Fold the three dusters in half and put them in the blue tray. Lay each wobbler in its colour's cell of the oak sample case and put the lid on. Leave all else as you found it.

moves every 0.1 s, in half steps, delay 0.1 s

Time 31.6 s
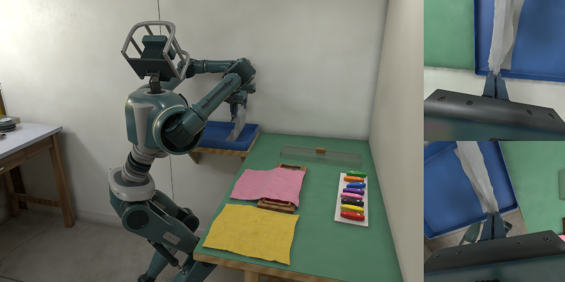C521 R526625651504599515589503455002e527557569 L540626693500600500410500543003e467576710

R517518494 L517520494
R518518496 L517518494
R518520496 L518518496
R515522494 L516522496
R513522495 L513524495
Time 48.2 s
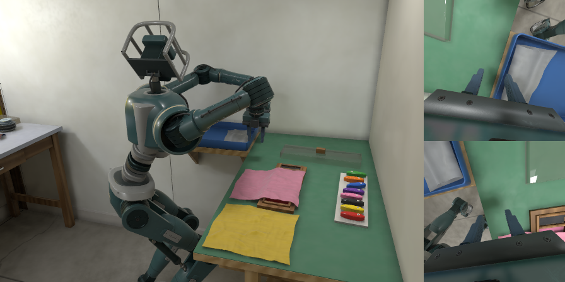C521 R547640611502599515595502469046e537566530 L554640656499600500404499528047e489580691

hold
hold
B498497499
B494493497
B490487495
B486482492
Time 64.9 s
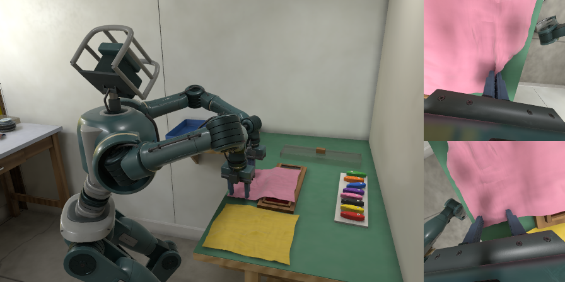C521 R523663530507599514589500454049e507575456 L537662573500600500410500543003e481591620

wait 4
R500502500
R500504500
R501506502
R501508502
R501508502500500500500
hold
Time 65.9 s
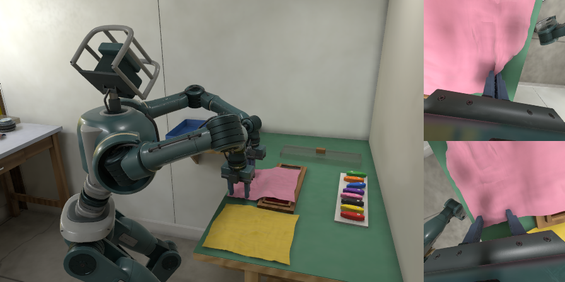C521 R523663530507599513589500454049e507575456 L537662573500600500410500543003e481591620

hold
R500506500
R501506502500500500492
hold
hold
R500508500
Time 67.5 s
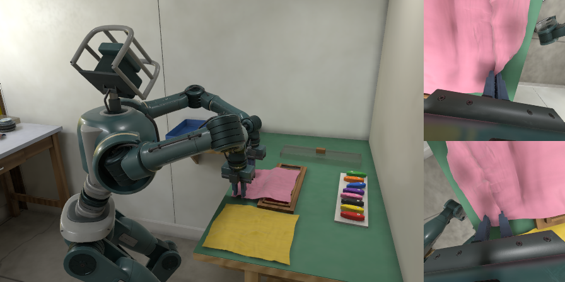C521 R523663530508599514589500454014e508575456 L537662573500600500410500543003e481591620

hold
hold
R497508499498500501494
R497508499498500501494
hold
hold
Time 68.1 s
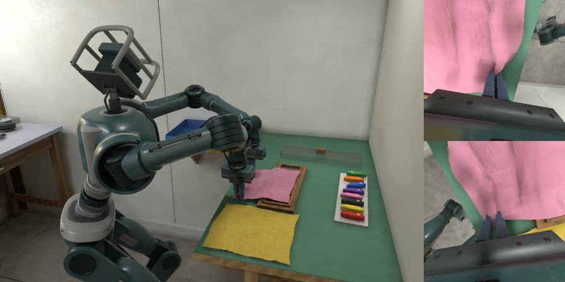C521 R523663530508599514589499454008e507575456 L537662573500600500410500543003e481591620

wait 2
R498502501 L502496499
R498496501501500502500 L502490499
R500486500 L502482499
R502476499 L500476500
R502472499 L503474501
R502472499 L504474500
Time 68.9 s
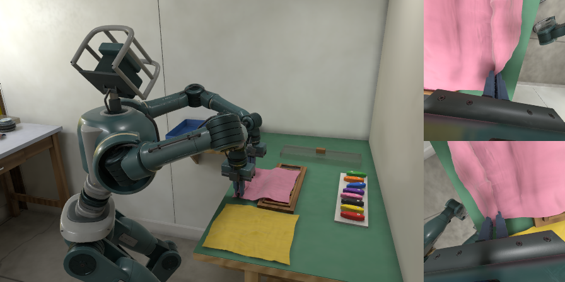C521 R523659530507599514589500454008e507573455 L537658573500600500410500543003e481589620

R504472499 L506472498
R508468499501500502500 L506468498
R512460498 L509462496
R516454496 L515454494
R517450494 L517450494
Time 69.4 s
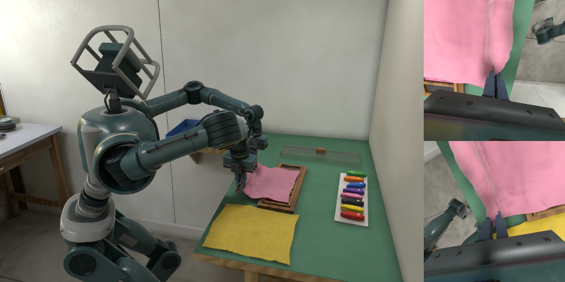C521 R525650530506599514589501454008e505571452 L539649572500600500410500543003e481585617

R517450494 L517448494
R517452494 L518450496
R519450495 L518450496
R518450496e489480500 L518450496499498498500
R515450494 L515448494
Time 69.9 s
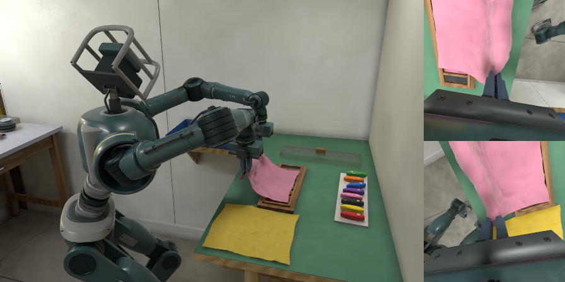C521 R530636528506599515589501454008e502567450 L544635571500600500410500543003e482580612

R511450496 L510448498502500499500
R507448497 L506448498
R500448500 L500448500500500500500
R494448502 L494448502
R491448504 L491448504
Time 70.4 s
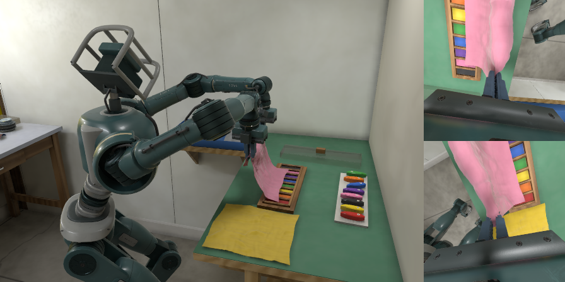C521 R531623527506599515589501454008e500563450 L545623570500600500410500543003e481576609

R491448504 L489448504
R489448504 L489448504
R489448504 L489448504
R489448504e484476508 L488448502
R487450505 L487450505e487472494
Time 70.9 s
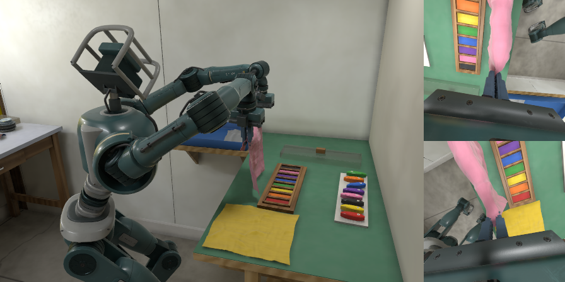C521 R528609529506599515589501454008e497559450 L542608571500600500410500543003e479570608

R483452511 L483454513
R478458521 L480458520
R470470535498502501500 L474470533500504500500
R464482547498504501500 L469482544500506500500
R462492553500506500500 L468494551501506502500
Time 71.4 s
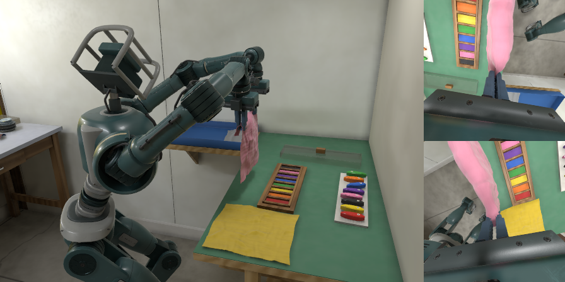C521 R523598533506599514589501454008e494553455 L537597576500600500410500544003e474564611

R460498553500506500500 L470498550501504502500
R460500553500506500500 L470498550500504500500
R461498555500506500500 L468498551500506500500
R461498555500506500500 L468500551500506500500
R460498553502504499500e485482546 L470500550500506500500
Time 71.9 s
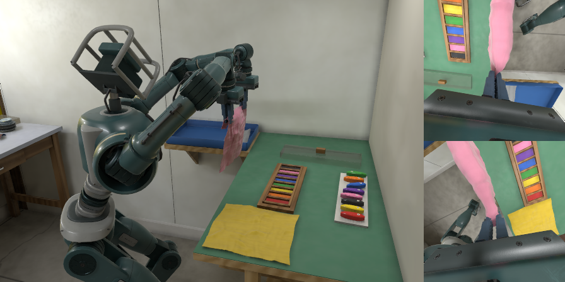C521 R512596548507599513586501449008e492548467 L528596589500600500412500548003e467564625

R460498553502504499500 L468498551
R460498553500506500500 L468498551499504503500
R460498553500506500500 L468498551501506502500e461498534
R462498553500506500500 L470500552500506500500e454488530
R460498553 L468498551500506500500e456494531
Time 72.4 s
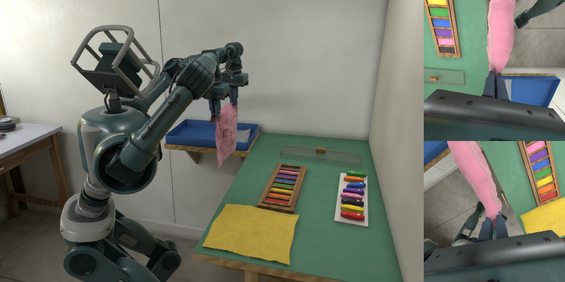C521 R502596562508599513583501444008e488545480 L520596603500600500415500552003e458565636

R462498553500504500500 L469498548500506500500e463504531
R469500544500504500500 L475500541
R477498530501504502500 L481500529501502502500
R489498515 L490500514
hold
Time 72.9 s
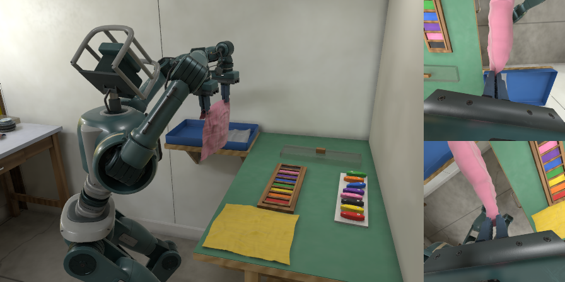C521 R493596574508599512581501441008e484544492 L513595614500600500417500556003e448565643

hold
hold
hold
hold
hold
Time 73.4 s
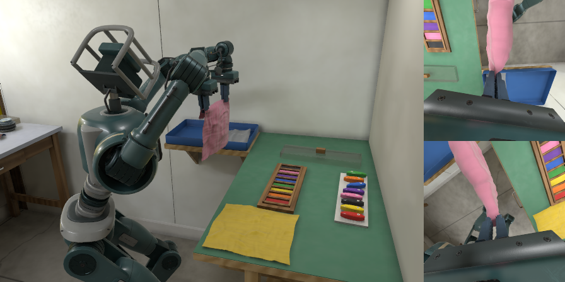C521 R492596575508599513581501441008e484544492 L512595615500600500417500556003e448566643

hold
hold
hold
hold
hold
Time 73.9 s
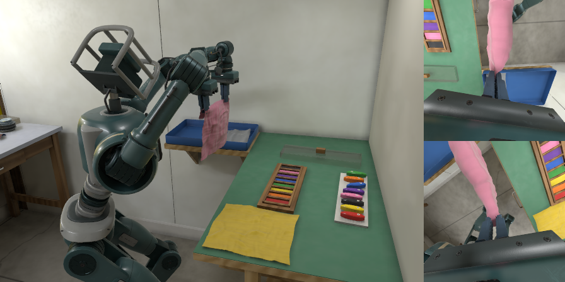C521 R492596575508599513581501441008e484544492 L512595615500600500417499556003e448566643

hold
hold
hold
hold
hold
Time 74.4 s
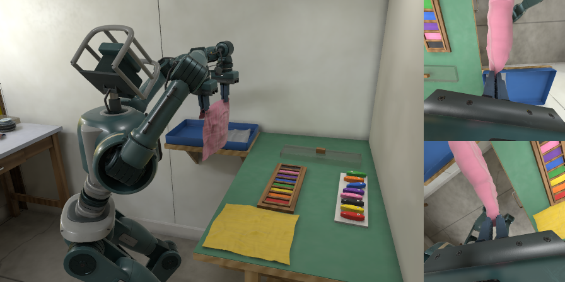C521 R492596575508599513581501441008e484544492 L512595615500600500417499556003e448566643

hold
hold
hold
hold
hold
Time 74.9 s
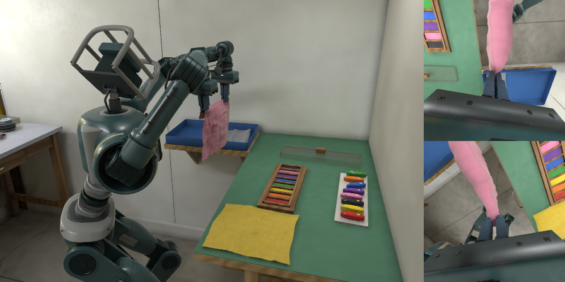C521 R492596575508599513581501441008e484544492 L512595615500600500417499556003e448566643

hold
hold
B500503501
B501508502
B502512504
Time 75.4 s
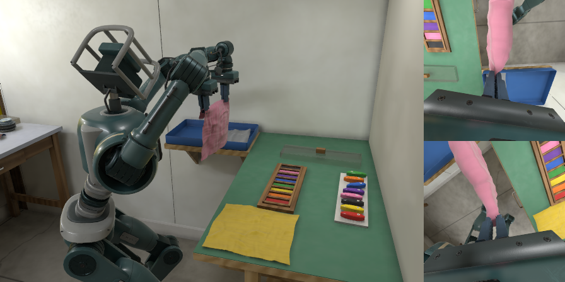C521 R492596575508599513581501441008e484544493 L512595615500600501417499556003e448566643

B502516505
B503520506
B503523507
B503526508
B504529508
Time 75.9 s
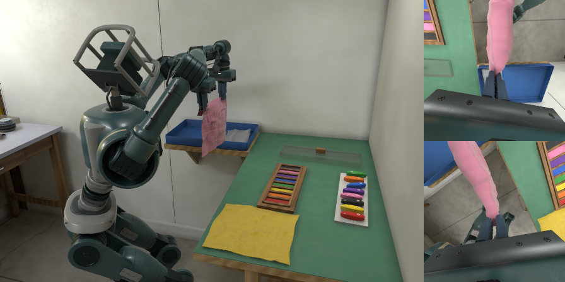C521 R490596586508599513582501443008e484544503 L510595626500600500416499554003e445566653

B504532509
B504534510
B504536511
B505537511
B505538512
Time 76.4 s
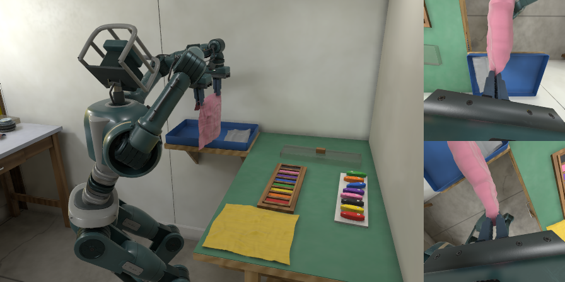C521 R486596606507599513584501446008e483544523 L504595647500600500414500551003e438566672

B505539512
B505539511
B505538511
B505537511
B504535511
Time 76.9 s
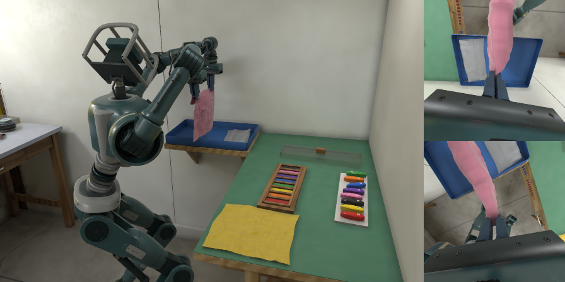C521 R481596630507599513586501449008e481544547 L497595672500600500412500547003e430566694

B504533510
B504531509
R500500500 B504529509
B503526508
B503523507
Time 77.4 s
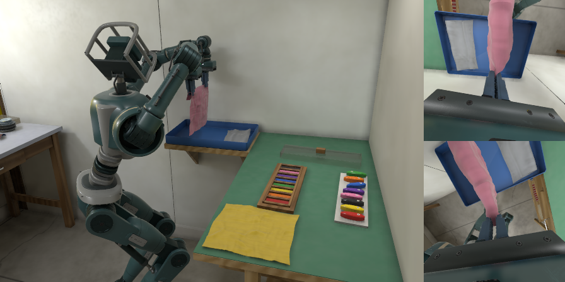C521 R474596652506599514588501453008e477544571 L489595694500600500410500544003e421566715

B503519505
B502515504
B501511504
B501507503
hold
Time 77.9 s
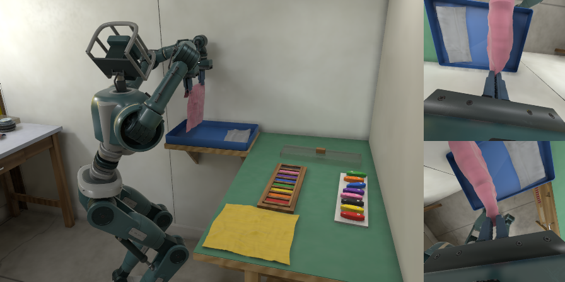C521 R471596661506599514589501454008e476544578 L485595704500600500409500542003e417566722

hold
hold
hold
hold
hold
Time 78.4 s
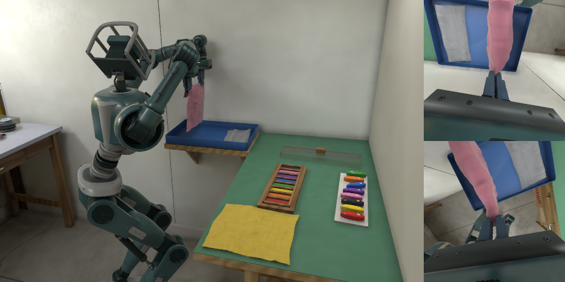C521 R471596662506599514589501455008e476544579 L485595704500600500409500542003e417566722

hold
hold
hold
hold
hold
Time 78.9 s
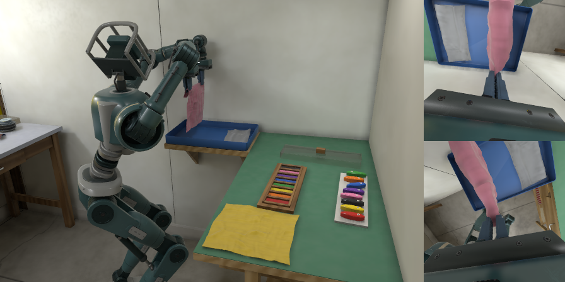C521 R471596662506599514589501455008e476544579 L485595705500600500409499542003e417566722

hold
hold
hold
hold
R500504506 L500506506
R502510512 L502510512
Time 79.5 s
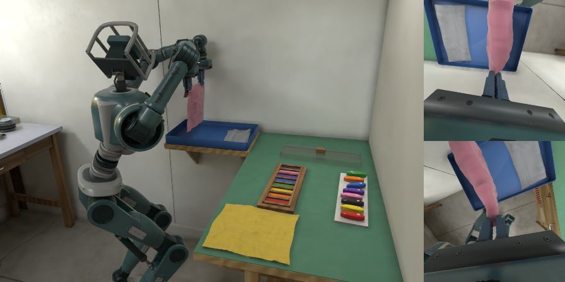C521 R471596662506599514589501455008e476544579 L485595705500600500409499542003e417566722

R503516520 L503518520
R505520524499500498500 L505522524
R505524524 L503526525
R503526520501500497500 L503528520
R500530513 L500530513
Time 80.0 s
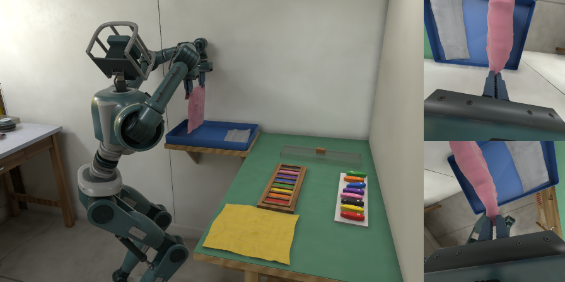C521 R472600667507599513589500455008e476546584 L486600710500600500409500542003e416568724

R500530506 L500530506
R501530502 L501532502499500498500
R502530499 L504530499
R507528497 L509526496
R515524494 L515522494
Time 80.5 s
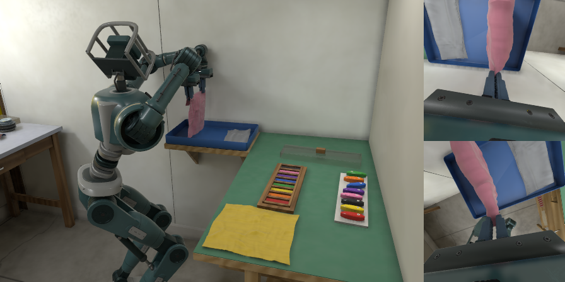C521 R473609669507599514589500455008e478549586 L486609711500600500409500542003e416573727

R521516494 L519518493
R523512493 L521514492
R522512492 L523512493
R522514492 L525512493
R523514493 L523512493
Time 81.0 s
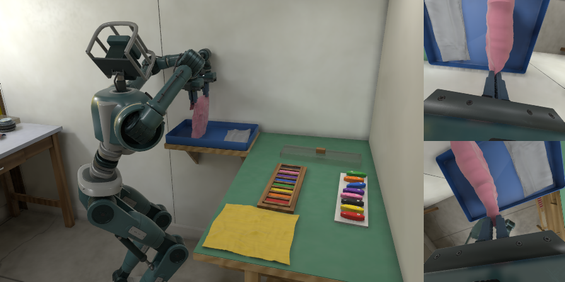C521 R478613667507599514589500455008e481550585 L491613710500600500409500542003e420574725

R521514494 L521514494
R521516494 L519516495
R519516495 L519518493
R519516495 L521518492e517498489
R519516493 L521516494
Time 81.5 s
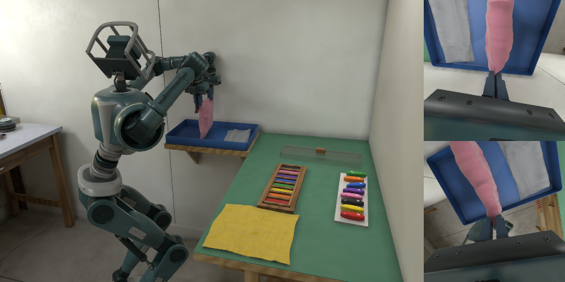C521 R484617666507599514589500455008e484553583 L497617708500600500409500542003e425575724

R521518492 L519514495
R521518494 L519518495
R519518495 L519518495
R517518494 L519520493
R517520494e506504498 L517520494
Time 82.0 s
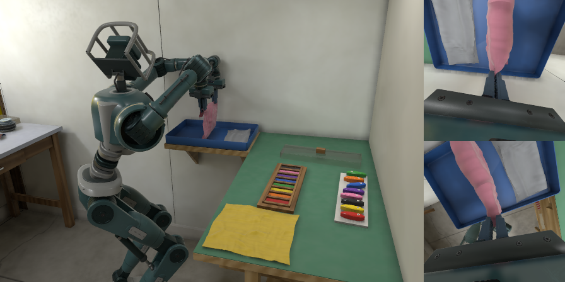C521 R490622664507599514589500455008e487555581 L503622706500600500409500542003e430576721

R518520496 L518520496
R518520496 L516520496
R517522494 L515522494
R515522494 L517520494
R516522496 L517522494
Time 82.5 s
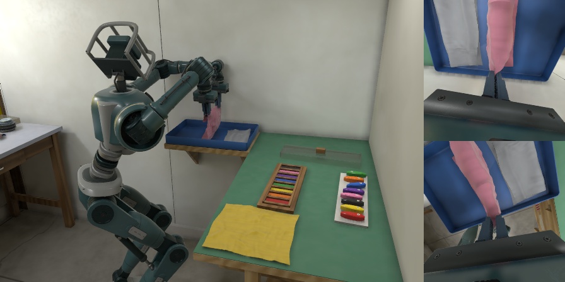C521 R494627662507599514589500455008e489557581 L507627705500600500409500542003e434578719

R514522497 L514522497
R512522498 L512522498
R509524496 L509524496
R507526497 L507526497
R506526498 L504526499
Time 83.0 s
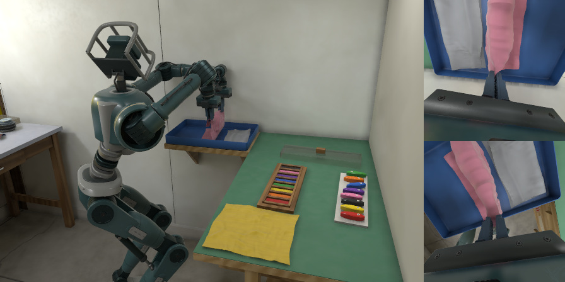C521 R498634661507599514589500455008e492561581 L511634704500600500409500542003e437581718

R502526499 L504526499
R502522499 L502522499
R502516499 L502516499
hold
hold
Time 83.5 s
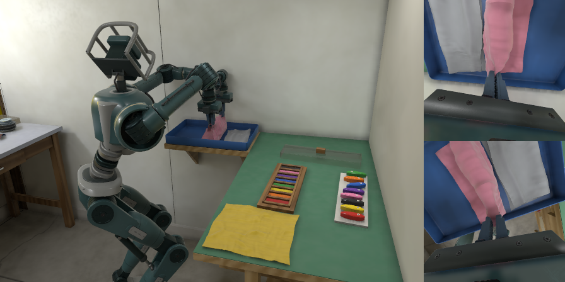C521 R498640661507599514589500455008e493563582 L512640703500600500409500542003e438583718

hold
hold
R496504500 L496504501
R494506500 L490508502
R489510500 L484512502
R485514499 L481514501
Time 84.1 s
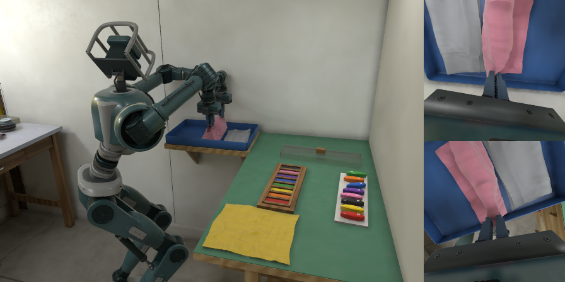C521 R497641661507599514589500455008e493563582 L510641704500600500409500542003e437584719

R483516500 L479514501
R484516502 L479516501
R483516500 L479516501
R483516500 L479516501
R485514501501498502500 L480514503
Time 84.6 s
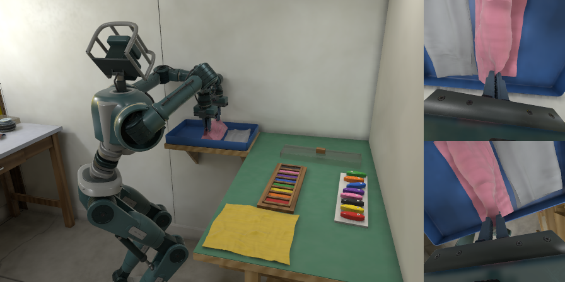C521 R493645661508599514589500455008e492563584 L504645704500600500409500542003e432585723

R485514501 L478514504501498502500
R485514501500496500500 L477514502501496502500
R484514502500494500500 L477512502500494500500e482494509
R484512502 L478512504e480494510
R485512501500496500500 L478512504498496501500e481502511
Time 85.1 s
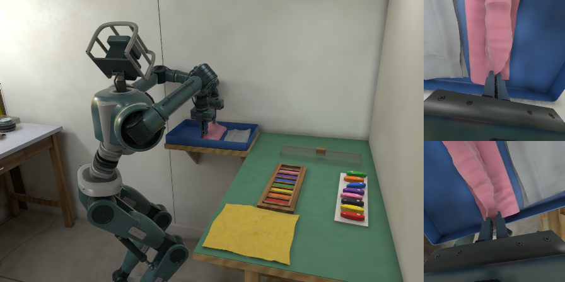C521 R488649662506599515591500458008e492564585 L498649705500600500408500539003e427585726

R485514501500496500500 L477514502498494501500
R485514501500496500500 L479514501500494500500
R485514501500496500500 L479514501500496500500
R487514500500494500500 L480514503500496500500
R488518502 L482518504
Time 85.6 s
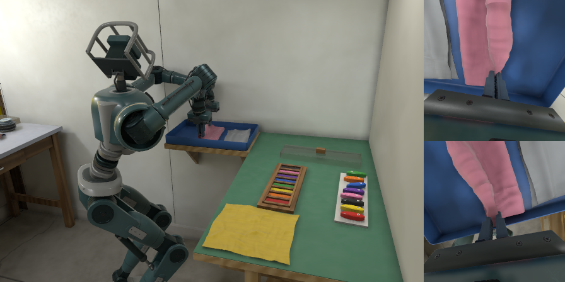C521 R485652662506599515592500461008e492564587 L493652705500600500406500535003e423586728

R490520502 L486520503
R492518501 L492520501
R496514501e495500508 L496514501
L498506501
hold
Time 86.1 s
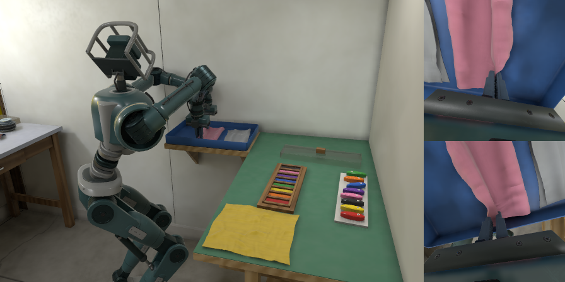C521 R483657662506599515593500463008e491566589 L491657706500600500406500535003e421588730

L500500500
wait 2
R500502500 L500502500
R502506499 L502506499
R502510499 L502510499500498500500
R502512499 L502510499
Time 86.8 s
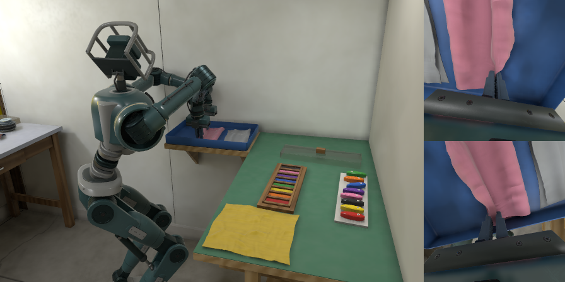C521 R483658662506599515593500463008e491566590 L491658706500600500406500534003e421589730

R502510499 L502510499
R502506499 L502508499
hold
R500502500
hold
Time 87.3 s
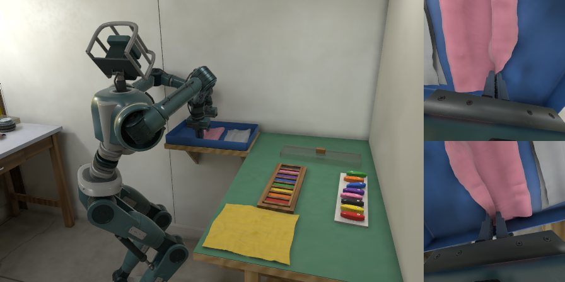C521 R484659662506599515593500463008e491567590 L491660706500600500406500534003e422590730

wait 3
R500502500 L500502500
R500504500 L500504500
R500506500 L500506500
R500506500 L500506500502500499500
R500506500 L500506500
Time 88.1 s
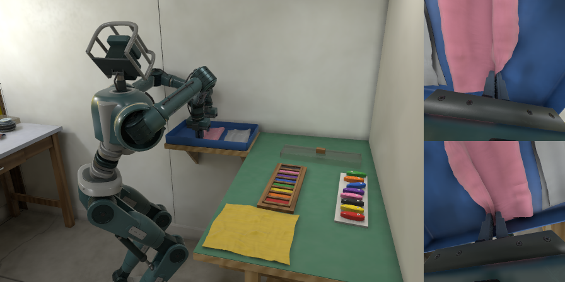C521 R484660662506599515593500463008e491567590 L491660706500600500406500534003e422590730

R500506500 L500506500
R500506500 L500506500
R500506500 L500506500
R500500500 L500500500
hold
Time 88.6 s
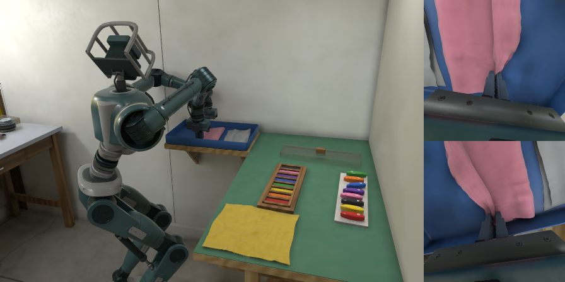C521 R484661662506599515593500463008e491568591 L491661706500600501406500534003e422590730

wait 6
L500502500
hold
R502502499497500499508 L502502499500500500508
R506502498 L506502498
R507502497500500500510 L507502497500500500512
R510502498 L508502499
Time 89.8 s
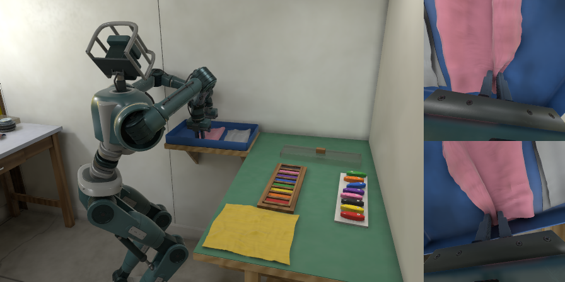C521 R484661662506599514593499463020e491568591 L492661706500600501406500534015e423590729

R510502498500500500509 L508502499500500500508
R510502498 L510502498
R508502499500500500509 L510502498500500500508
R510502498 L510502498
R510502498500500500508 L508502499500500500508
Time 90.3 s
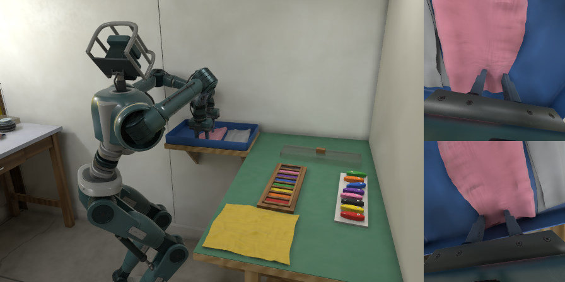C521 R487661661506599514593500463042e493569590 L494661705500600501406500534034e425590728

R510502498 L508502499
R508500499 L508500499
hold
R502500499
hold
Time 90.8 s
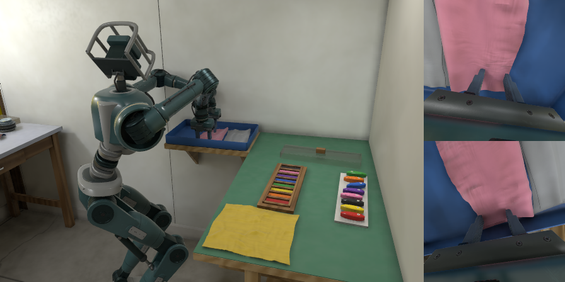C521 R489661661506599514593500463049e493569589 L496661705500600501406500534042e426590728

hold
R500494500 L500494500
R501488502 L500488500
R501480502 L502480499
R503474501 L502474499500500500503
R502472499 L502472499
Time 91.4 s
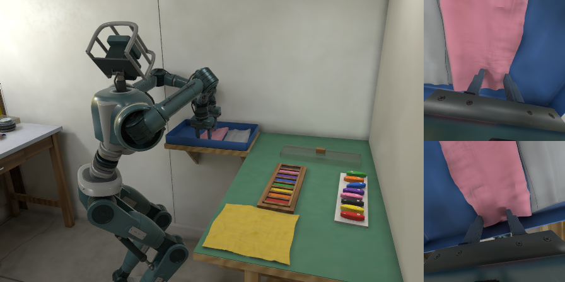C521 R489658661506599514593500463049e493568588 L496658705500600501406500534042e426590728

R503470497 L503470497500502500503
R504462494500504500500 L507462495498504501500
R508454488500508500500 L512452491498508501500
R511446485500510500500 L513446489500510500500
R509446484500508500500 L515446488500510500503
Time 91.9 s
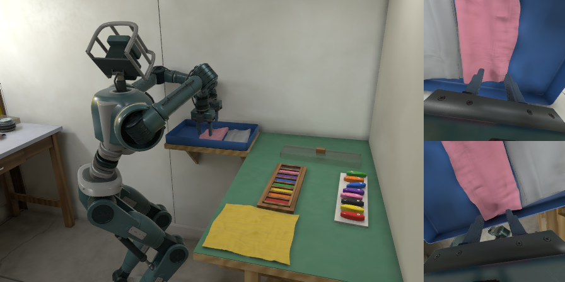C521 R490646659507599514591500458049e492562582 L498646703500600500408500539045e427585726

R508456486502508499500 L514458491500508500500
R507470489 L512468493
R504484494 L505484496500502500500
hold
R500500500498502501500 L500500500
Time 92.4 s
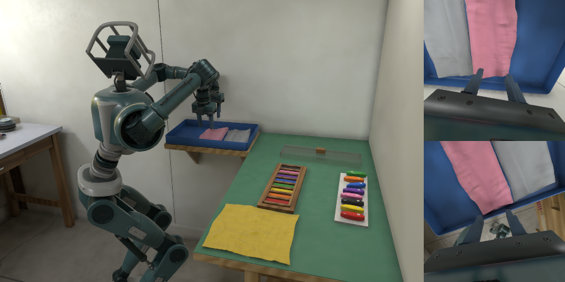C521 R492639656507599515589500455049e492558578 L500639701500600500409500542048e429583724

hold
R500500500500500500500
R501500497 L501500497
R508500482500498500500 L508500482500498500500
R518500463500496500500 L516502464500496500500e523490483
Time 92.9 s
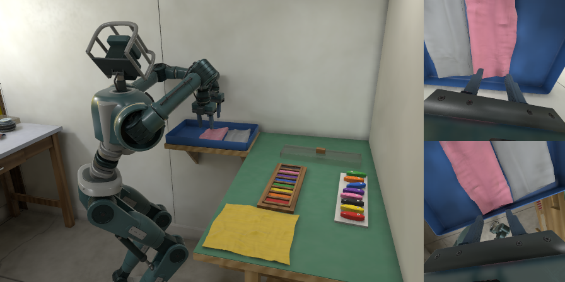C521 R492639656507599514589500455049e492558578 L500639701500600500409500542048e429583724

R530500442500492500500 L525502442501494502500
R537500427500490500500 L532500426501492502500
R538502420500490500500e514498418 L536500418500490500500
R539502417500490500500 L536500418500488500500
R538500420500490500500 L536500418500490500500
